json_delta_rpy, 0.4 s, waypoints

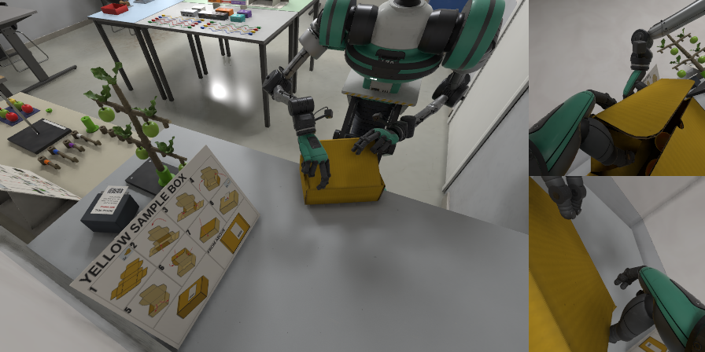R 530 -108 891, 27 -3 -96, 58 80 14, 78, tips 15 1 124, 24 93 125, 6 93 125, -10 40 66, -22 39 60. L 394 7 908, 74 -41 -53, -46 26 -85, 77, tips 15 -1 124, 24 -93 126, 6 -93 125, -10 -40 66, -21 -39 59. Base. Camera 1045 14 1497, -57 -33 -75, -44 90 -6

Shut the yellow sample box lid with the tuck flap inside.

{"right": {"position": {"x": -0.9, "y": 1.8, "z": 0.1}, "rotation": {"roll": 0.1, "pitch": 0.1, "yaw": -0.2}, "grip": 0.80, "thumb": {"thumb_x": 4.5, "thumb_y": 1.2, "thumb_z": 0.3}, "index": {"index_x": 0.0, "index_y": -0.2, "index_z": 0.0}, "middle": {"middle_x": 0.0, "middle_y": 0.1, "middle_z": 0.0}, "ring": {"ring_x": 0.0, "ring_y": 0.0, "ring_z": -0.2}, "little": {"little_x": 0.3, "little_y": 0.0, "little_z": -0.5}}, "left": {"position": {"x": 1.1, "y": 0.4, "z": -0.9}, "rotation": {"roll": -0.1, "pitch": -0.1, "yaw": -0.1}, "grip": 0.79, "thumb": {"thumb_x": 0.2, "thumb_y": -1.4, "thumb_z": 0.3}, "index": {"index_x": 0.0, "index_y": -0.2, "index_z": 0.0}, "middle": {"middle_x": 0.0, "middle_y": -0.2, "middle_z": 0.0}, "ring": {"ring_x": 0.1, "ring_y": 0.6, "ring_z": 1.4}, "little": {"little_x": 0.3, "little_y": 0.0, "little_z": 0.0}}, "base": {"forward": -0.1, "left": 0.2, "turn_left": 0.0}}
